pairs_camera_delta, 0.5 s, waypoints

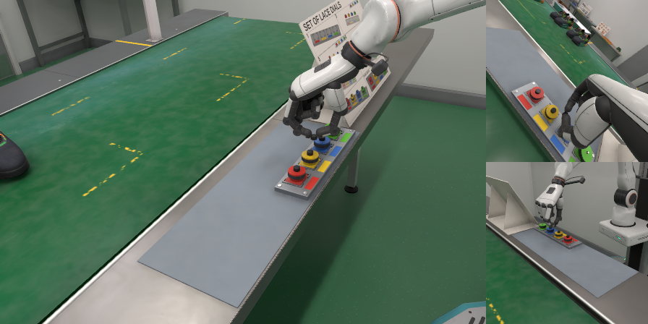R 161 -58 962, 6 84 55, -98 -6 20, 0, tips 24 50 155, 26 79 157, 9 64 90, -15 61 80, -31 59 73. Camera 551, -6 -84 -55

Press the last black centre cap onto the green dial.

position x=+56 y=-45 z=+78 rotation rx=-0.3 ry=-5.5 rz=-4.4 grip=-1 thumb thumb_x=+1 thumb_y=+4 thumb_z=-2 index index_x=+1 index_y=-5 index_z=-2 middle middle_x=+0 middle_y=-1 middle_z=+0 ring ring_x=+0 ring_y=+0 ring_z=+0 little little_x=+1 little_y=+0 little_z=+0
